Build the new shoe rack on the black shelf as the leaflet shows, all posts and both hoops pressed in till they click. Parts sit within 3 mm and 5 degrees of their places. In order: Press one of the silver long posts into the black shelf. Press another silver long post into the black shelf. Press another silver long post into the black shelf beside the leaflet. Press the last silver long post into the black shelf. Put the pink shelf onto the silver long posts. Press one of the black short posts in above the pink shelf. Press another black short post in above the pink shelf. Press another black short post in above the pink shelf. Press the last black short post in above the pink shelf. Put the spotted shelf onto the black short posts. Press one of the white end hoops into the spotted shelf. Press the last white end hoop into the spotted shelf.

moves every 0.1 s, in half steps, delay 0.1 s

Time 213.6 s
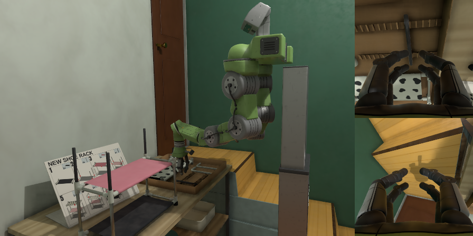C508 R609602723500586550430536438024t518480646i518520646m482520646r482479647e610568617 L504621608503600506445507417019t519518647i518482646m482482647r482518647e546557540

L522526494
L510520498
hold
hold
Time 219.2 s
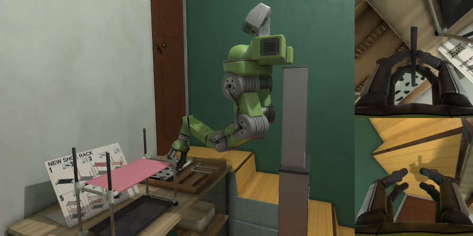C508 R609602723500586550430536438024t518480646i518520646m482520646r482479647e610568617 L492607595462592491413461468007t519511646i518488646m482489646r482511646e553560534

L480458474476524518500
L482456474476524518500
L482454472474522516500
L484452472472520516500
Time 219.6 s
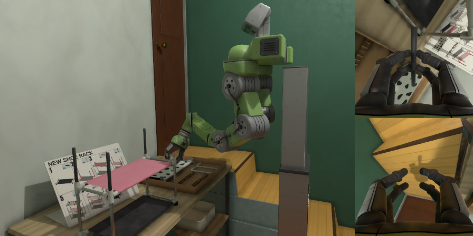C508 R609602723500586550430536438024t518480646i518520646m482520646r482479647e610568617 L488598589449584484415447492007t519511646i518488646m482489646r482511646e554561532

L484452472470520515500
L486450472470520515500
L489448470468518513500
L491448470468516513500
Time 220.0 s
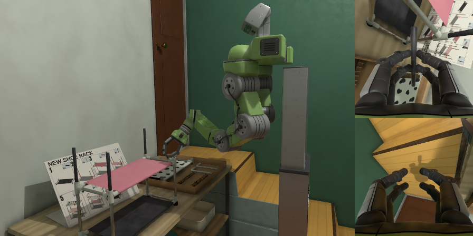C508 R609602723500586550430536438024t518480646i518520646m482520646r482479647e610568617 L484588584437574475422439517007t519511646i518488646m482489646r482511646e555560532

L493446470466516513500
L495444468466514513500
L497442468466512511500
L501444466464510509500
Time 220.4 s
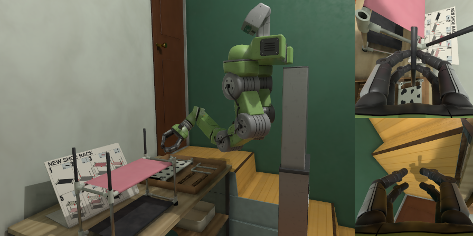C508 R609602723500586550430536438024t518480646i518520646m482520646r482479647e610568617 L482576577428560466431440540007t519511646i518488646m482489646r482511646e557560531

L503442466464508509500
L505440466462506509500
L509442466462506507500
L511442466462504507500
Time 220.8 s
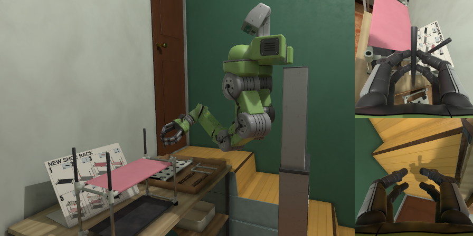C508 R609602723500586550430536438024t518480646i518520646m482520646r482479647e610568617 L482563570422545457438449559007t519511646i518488646m482489646r482511646e558559530

L513440464462500507500
L517440464462498505500
L521442464462498503500
L523444464462496503500
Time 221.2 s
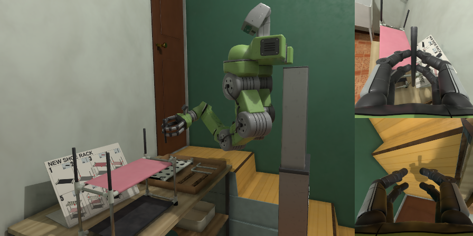C508 R609602723500586550430536438024t518480646i518520646m482520646r482479647e610568617 L485550564420529447440465572007t519511646i518488646m482489646r482511646e559558528

L525446464460494501500
L527446464462492501500
L529454466464490499500
L529474470466490499500
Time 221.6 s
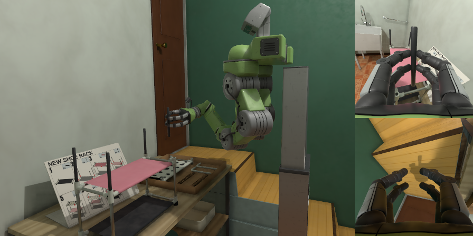C508 R609602723500586550430536438024t518480646i518520646m482520646r482479647e610568617 L490538556422512439437485576007t519511646i518488646m482489646r482511646e560557526

L524496474472492500500t500492497i500513494r500487494
L516532480480494500500
L508562488490496500500
L504578494
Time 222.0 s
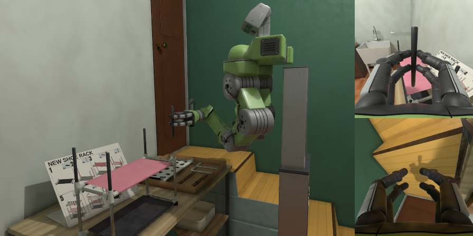C508 R609602723500586550430536438024t518480646i518520646m482520646r482479647e610568617 L495541552425501434434500575007t519511646i518488646m482489646r482511646e562558522

L502572496498498500500
L500552496
L500530496
L500514498502500500500
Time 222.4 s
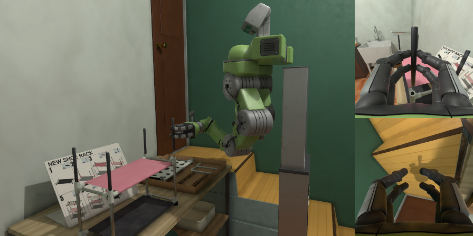C508 R609602723500586550430536438024t518480646i518520646m482520646r482479647e610568617 L495553552426500433433501574007t519511646i518488646m482489646r482511646e562563520

hold
hold
hold
L502506496
L502516494
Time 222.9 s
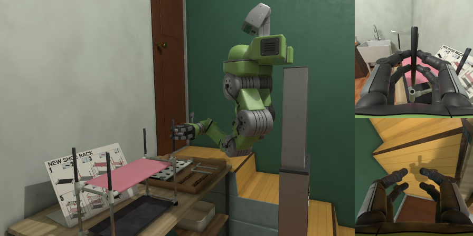C508 R609602723500586550430536438024t518480646i518520646m482520646r482479647e610568617 L495555552426500433433500574007t519511646i518488646m482489646r482511646e562563520

L504524494
L504526494
L502522496
L500518496
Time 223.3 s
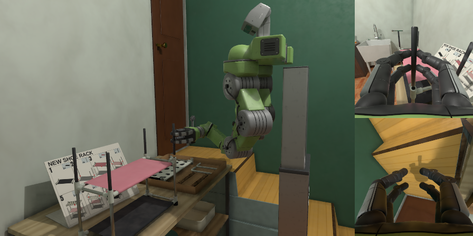C508 R609602723500586550430536438024t518480646i518520646m482520646r482479647e610568617 L495560551426500433433500574007t519511646i518488646m482489646r482511646e563564519

L500514496
L500512498
L500512498
L502514496
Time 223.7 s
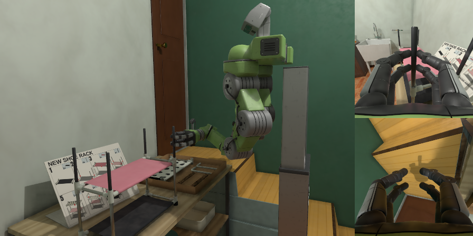C508 R609602723500586550430536438024t518480646i518520646m482520646r482479647e610568617 L495563551426500433433500574007t519511646i518488646m482489646r482511646e563565519

L502514496
L502510498
hold
hold
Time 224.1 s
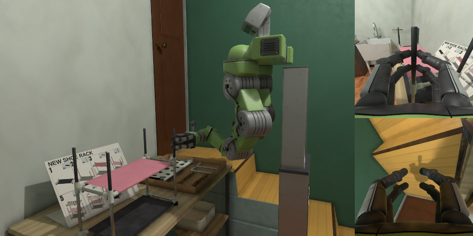C508 R609602723500586550430536438024t518480646i518520646m482520646r482479647e610568617 L495565551426500433433500574007t519511646i518488646m482489646r482511646e563566519

L500500496
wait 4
L502504498
L502508498t500493498i500509497m500509497r500490496
Lt500498499i500503499m500503499r500496499
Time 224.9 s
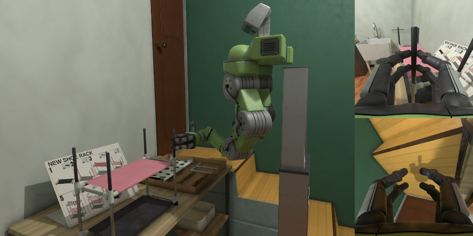C508 R609602723500586550430536438024t518480646i518520646m482520646r482479647e610568617 L495566551426500433433500574007t519511646i518488646m482489646r482512646e563566519

Lt500501500i500499500m500499500r500501500
Li500499500m500499500r500501500
Lt500502500i500498500m500498500r500502500
hold
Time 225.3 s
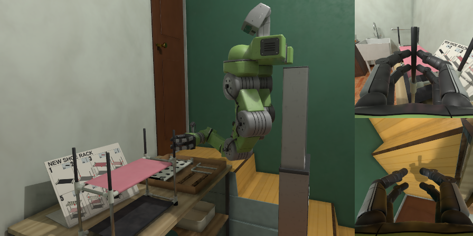C508 R609602723500586550430536438024t518480646i518520646m482520646r482479647e610568617 L495567551426500433433500574010t519513647i518487646m482487647r482513647e563566519

Lt500502500
Lr500501500
Lm500499500
hold
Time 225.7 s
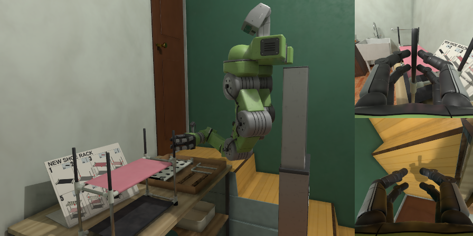C508 R609602723500586550430536438024t518480646i518520646m482520646r482479647e610568617 L495567551426500433433500574013t519515647i518486646m482486647r482514647e563566519

L502500498i500499500m500499500
Lr500501500
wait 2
Lt500495500i500504500m500505500r500494500
hold
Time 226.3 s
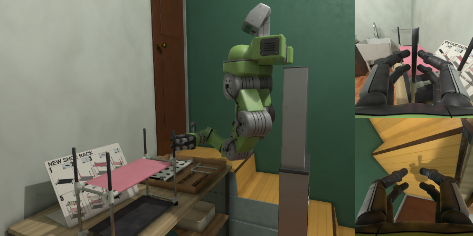C508 R609602723500586550430536438024t518480646i518520646m482520646r482479647e610568617 L496567551426500433433500574014t519515647i518485646m482485647r482516647e563566519

Lt500494500i500504500m500505500
Lt500498499i500501499m500502499
Lt500495497i500507497m500507496r500492496
Lt500492496i500512495m500513494r500487494
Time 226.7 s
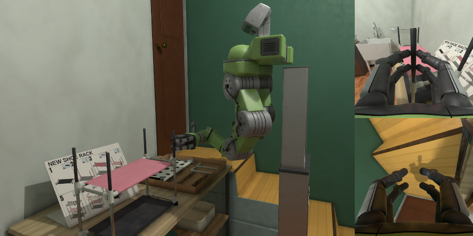C508 R609602723500586550430536438024t518480646i518520646m482520646r482479647e610568617 L496567551426500433433500574009t519511647i518486647m482487647r482512648e563566519

Lt500491496i500514494m500514494r500486493
hold
Li500513495
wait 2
L500506498t500483492i500524488m500525487r500475487
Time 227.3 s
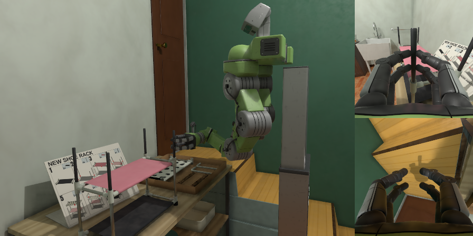C508 R609602723500586550430536438024t518480646i518520646m482520646r482479647e610568617 L496567551426500433433500574007t519510646i518488646m482488646r482511647e563566519

L500512498t500472483i500539474m500539473r500460472
L502522498t500466477i500545465m500546464r500454463
L500530496i500545465m500546464
L498530496t499467477r500454463
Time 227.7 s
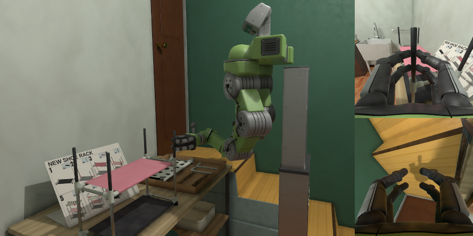C508 R610602723500586550430536438024t518480646i518520646m482520646r482479647e610568617 L496567551426499433433499574005t519509646i518489645m482489646r482510646e563567519

L496526498
L496514498
L496500498
L496492498
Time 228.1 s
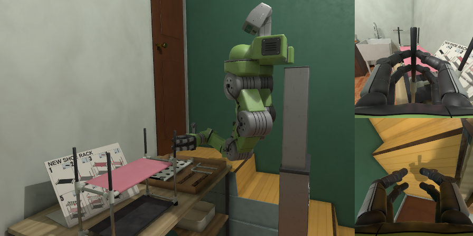C508 R610602723500586550430536438024t518480646i518520646m482520646r482479647e610568617 L496567551426499433433500574004t519509646i518489645m482490646r482510646e563567519

L498486498
L502486498
hold
L504496498
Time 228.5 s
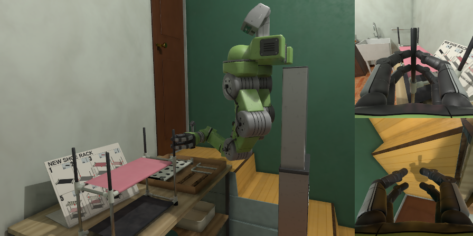C508 R609601723500586550430536438024t518480646i518520646m482520646r482479647e610568617 L495566551426500433433500574004t518509646i518489645m482489646r482510646e563566519

hold
hold
L502504498500500502500
L502510498t500474484i500536476m500537475r500463474
L502510498t500491496i500514494m500514494r500486494
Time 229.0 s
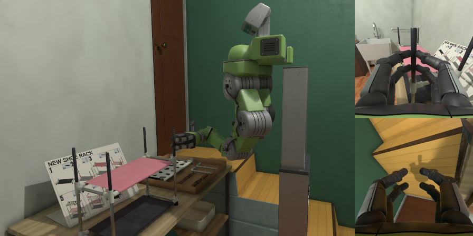C508 R609601723500586550430536438024t518480646i518520646m482520646r482479647e610568617 L495566551426500433433500574004t518509646i518489645m482489646r482510646e563566519

Lt500501500i500500501m500500501r500500501
Lt500501500i500499500m500499500r500501500
Lt500501500i500498500m500499500r500501500
Lt500501499i500498499m500499499r500501499
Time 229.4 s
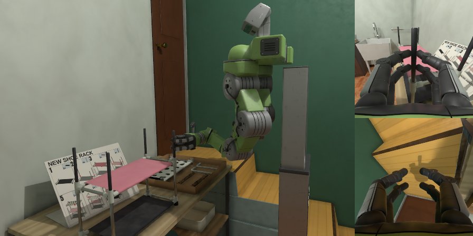C508 R609602723500586550430536438024t518480646i518520646m482520646r482479647e610568617 L496567551426500433433500574009t518512646i518487646m482487647r482512647e563567519

Lt500505499i500495499m500495499r500506499
Lt500506500i500494500m500494500r500508499
Li500496501r500507500
Lr500503501
hold
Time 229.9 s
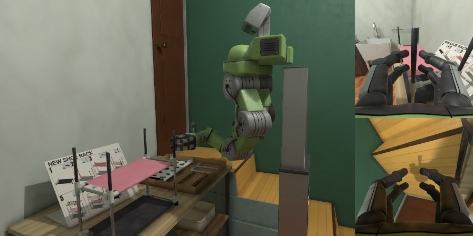C508 R609602723500586550430536438024t518480646i518520646m482520646r482479647e610568617 L496567551426500433433500574020t518518646i518482646m482482646r482519646e563567519

Lr500499500
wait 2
R496498496 L506498502
R490498494 L510498506
R488498492498498500500 L512494508
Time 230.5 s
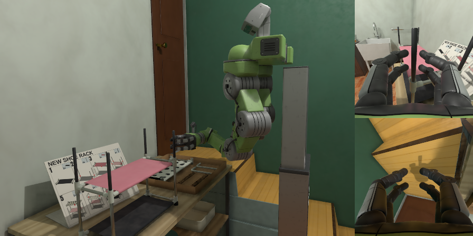C508 R609602723500586550430536438024t518480646i518520646m482520646r482479647e610568617 L496567552426500433433500574021t518519646i518481647m482481646r482519646e563567519

R492496494 L512492508
R494496494 L512492508
R494498494 L512490508
R484498492498500500500e498488496 L512470506t500501500i500499500r500501500
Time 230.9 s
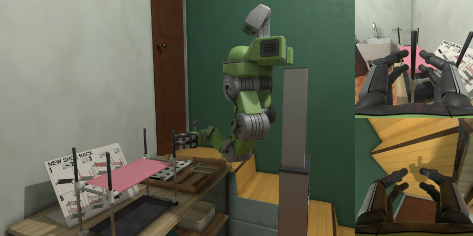C508 R607602722500587549430535437024t518480646i518520646m482520646r482479647e610569617 L499566554425500433433500575021t518519646i518481647m482481646r482519646e563569521

R472494490496498498500 L512438508
R462494483494496498500 L506426510504500500500
R458500479494496500500 L498436510510502500500
R454496479494496500500 L486456516518504502500
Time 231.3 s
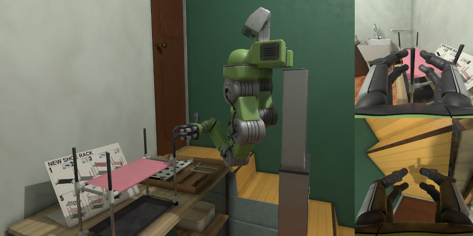C508 R600601720500588547432534435024t518480646i518520646m482520646r482479647e609567617 L500554557425501433433499574023t518519646i518480647m482481646r482520646e562575525

R450496477494496498500 L476484526526506504500
R446498477492496498500 L469510535530508503500m500499500
R446500477492496500500 L467526539534510503500
R446498477492496500500 L467532541538508503500
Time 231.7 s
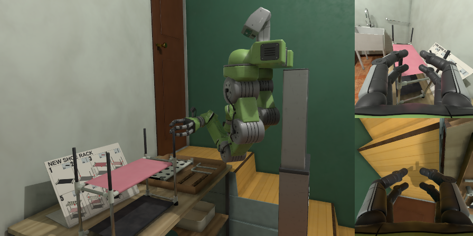C508 R590601715500591542434531432024t518480646i518520646m482520646r482479647e607566617 L495552564423512438437483576023t518520646i518480647m482480646r482520646e560572532

R446498477492496500500 L469536543540508501500
R446500477492496500500 L471538544540506499500
R448502475492496500500 L473538544540504497500
R446500475494494500500 L475540544538504497500
